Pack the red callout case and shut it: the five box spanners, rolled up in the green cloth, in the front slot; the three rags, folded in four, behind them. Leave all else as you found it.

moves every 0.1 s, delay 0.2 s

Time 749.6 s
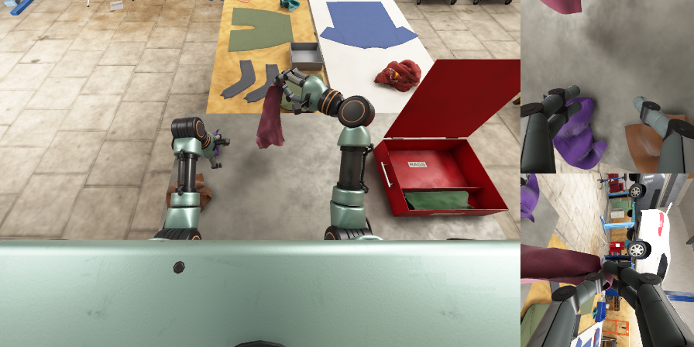C564 R513595370430517569488402512000t500496646i512503646m488504647e551626261 L457664353517595525501526403070t500544646i512457647m488458647e447626260 E500563

hold
hold
hold
hold
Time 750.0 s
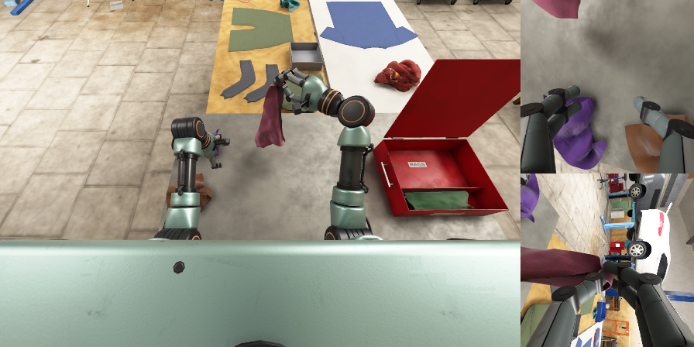C564 R513595370430517569488402512000t500496646i512503646m488504647e551626261 L457664353517595525501526403070t500544646i512457647m488458647e447626260 E500563

hold
hold
hold
hold
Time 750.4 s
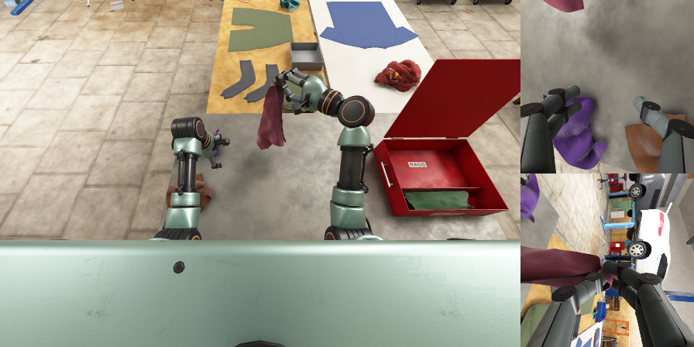C564 R513595370430517569488402512000t500496646i512503646m488504647e551626261 L457664353517595525501526403070t500544646i512457647m488458647e447626260 E500563

hold
hold
hold
hold
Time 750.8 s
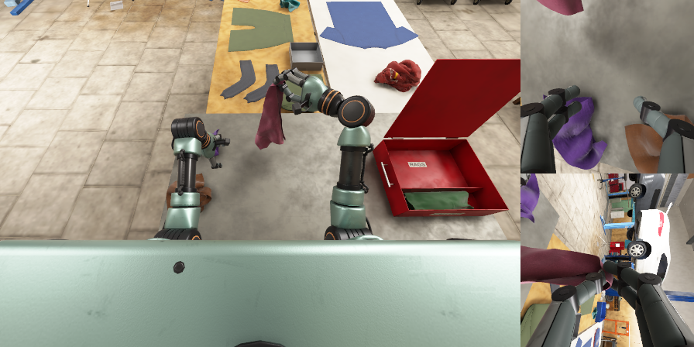C564 R513595370430517569488402512000t500496646i512503646m488504647e551626261 L457664353517595525501526403070t500544646i512457647m488458647e447626260 E500563

hold
hold
hold
hold
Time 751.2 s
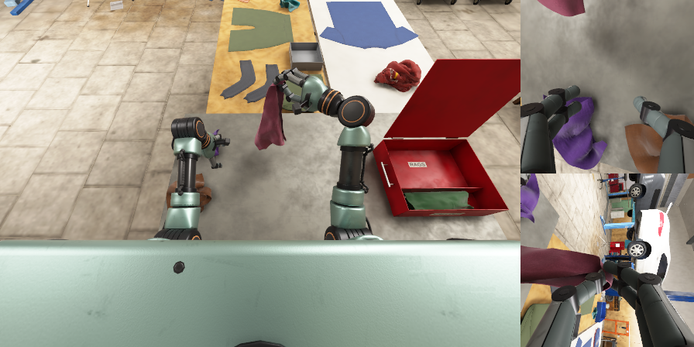C564 R513595370430517569488402512000t500496646i512503646m488504647e551626261 L457664353517595525501526403070t500544646i512457647m488458647e447626260 E500563

hold
hold
hold
hold
